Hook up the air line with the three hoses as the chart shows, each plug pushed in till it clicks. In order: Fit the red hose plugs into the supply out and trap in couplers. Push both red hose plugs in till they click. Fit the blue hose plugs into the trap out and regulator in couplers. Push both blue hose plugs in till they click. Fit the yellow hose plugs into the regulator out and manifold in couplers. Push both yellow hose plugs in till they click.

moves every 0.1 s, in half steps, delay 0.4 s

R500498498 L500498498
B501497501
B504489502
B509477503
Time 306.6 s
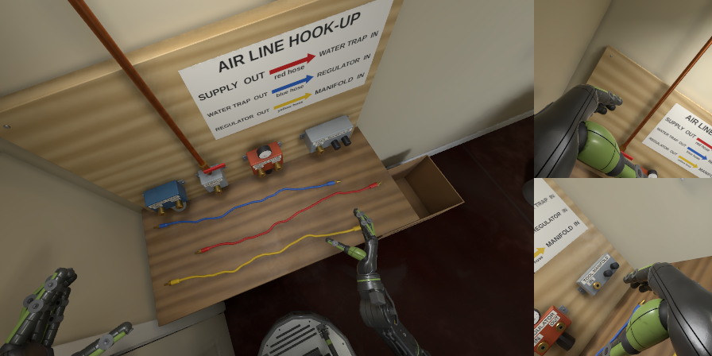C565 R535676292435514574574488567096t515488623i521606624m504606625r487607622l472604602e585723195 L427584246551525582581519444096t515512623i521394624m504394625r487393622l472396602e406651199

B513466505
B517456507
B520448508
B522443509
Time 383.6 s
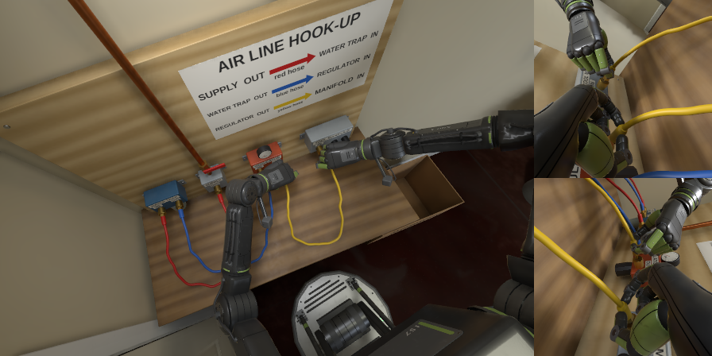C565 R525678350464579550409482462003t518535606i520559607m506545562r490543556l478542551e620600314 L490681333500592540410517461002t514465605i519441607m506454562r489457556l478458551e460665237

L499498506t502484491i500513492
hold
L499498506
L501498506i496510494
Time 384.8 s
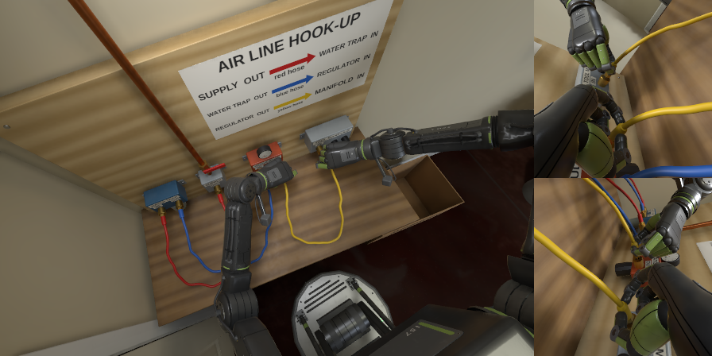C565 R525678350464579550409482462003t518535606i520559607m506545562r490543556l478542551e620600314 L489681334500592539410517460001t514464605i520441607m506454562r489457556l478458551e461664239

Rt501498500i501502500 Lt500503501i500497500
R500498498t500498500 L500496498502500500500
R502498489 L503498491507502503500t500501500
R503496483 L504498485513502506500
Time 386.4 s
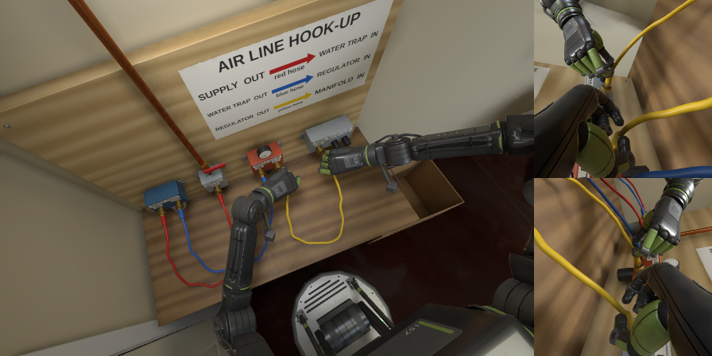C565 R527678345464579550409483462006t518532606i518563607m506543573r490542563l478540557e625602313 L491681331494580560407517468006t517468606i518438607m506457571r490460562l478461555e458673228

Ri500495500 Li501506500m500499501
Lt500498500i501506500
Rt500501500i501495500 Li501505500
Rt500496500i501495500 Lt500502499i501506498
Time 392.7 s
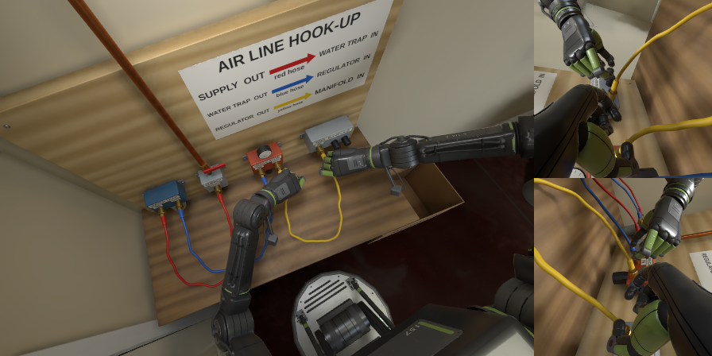C565 R528672341464576554409484462018t517524606i517570608m507543572r490540565l478539558e632604310 L493675327489576564407515467018t517477607i517430608m506457574r490460564l478461558e457674226

R506474464513514494500 L517480459516484520500l501500501
R509472458506516489500 L522478450511482518500
R513476455498516488500 L521478446504482513500
R513482457494514489500 L522482448499484508500
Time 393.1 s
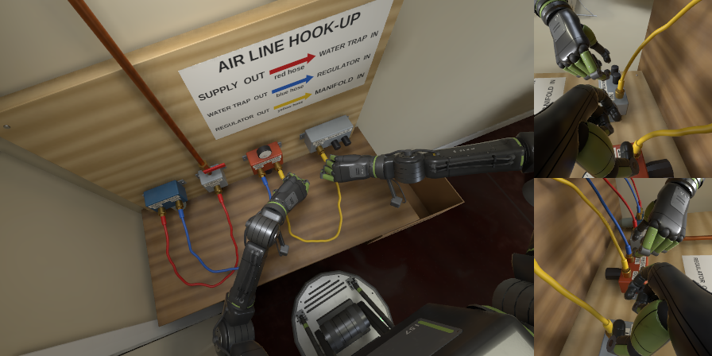C565 R530669337470568567406489469017t517524606i517570608m507543574r490540566l478539559e639615309 L495671323475563574409510461017t517476606i517430608m506457574r490460566l478461559e458679219

R510486464495510493500 L517488457499490506500
R507490472499506496500 L513494467501494504500
R504496485 L505496483
R501498494 L501496494500500502500
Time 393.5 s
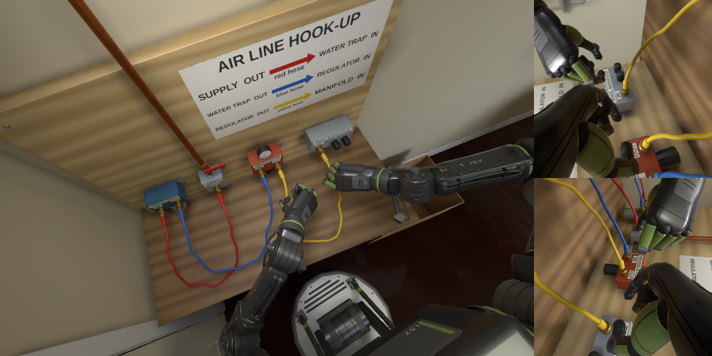C565 R533664329483568571402497479017t517524606i517570608m507543574r490540566l478539559e637612309 L499666312459554573414502450017t517476606i517430608m506457574r490460566l479461560e461682218

hold
hold
hold
L499498496
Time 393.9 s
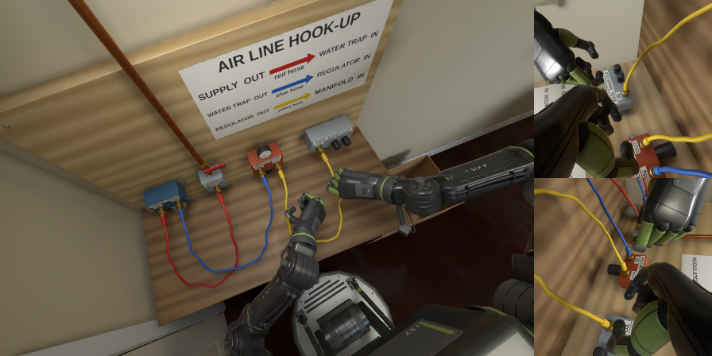C565 R535663324487569571401500483017t517524606i517570608m507543574r490540566l478539559e636611310 L501665307455553571416500446017t517476606i517430608m506457574r490460566l479461560e462683217

L499498494
R499496494 L499498492
hold
hold
hold
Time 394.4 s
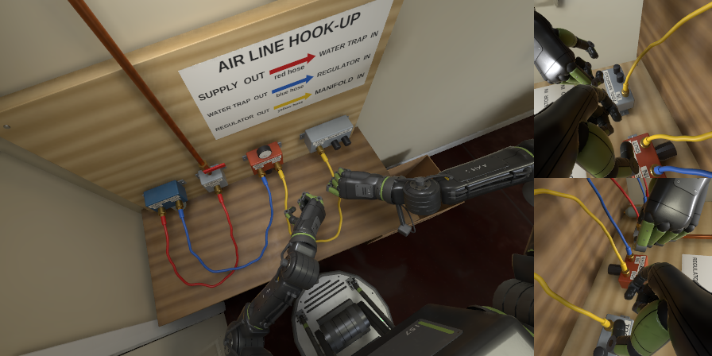C565 R535663324487569571401500483017t517524606i517570608m507543574r490540566l478539559e636611309 L501665307455553572416500446017t517476606i517430608m506457574r490460566l479461560e462683217

hold
hold
hold
hold
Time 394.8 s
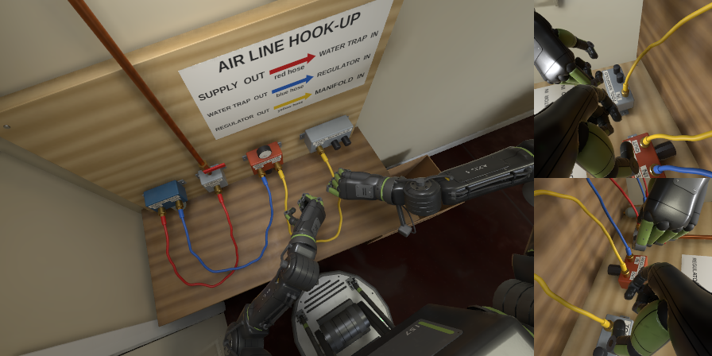C565 R535663324487569571401500483017t517524606i517570608m507543574r490540566l478539559e636611309 L501665306455553572416500446017t517476606i517430608m506457574r490460566l479461560e462683217

hold
hold
hold
hold
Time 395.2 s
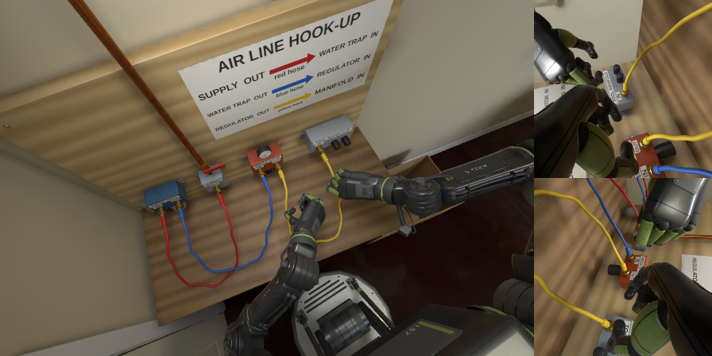C565 R535663324487569571401500483017t517524606i517570608m507543574r490540566l478539559e636611310 L501665306455553572416500446017t517476606i517430608m506457574r490460566l479461560e462683217

hold
hold
hold
hold
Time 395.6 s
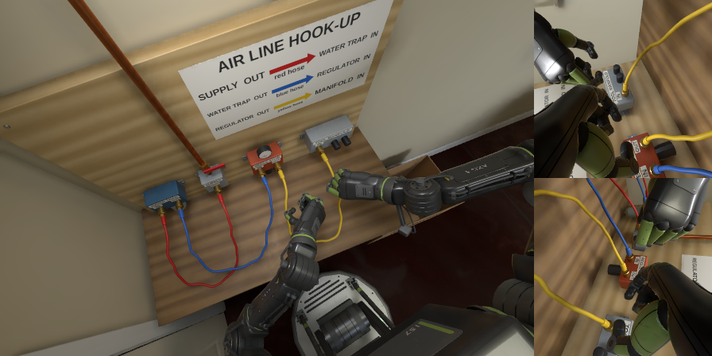C565 R535663324487569571401500483017t517524606i517570608m507543574r490540566l478539559e636611309 L501665306455553572416500446017t517476606i517430608m506457574r490460566l479461560e462683217

done
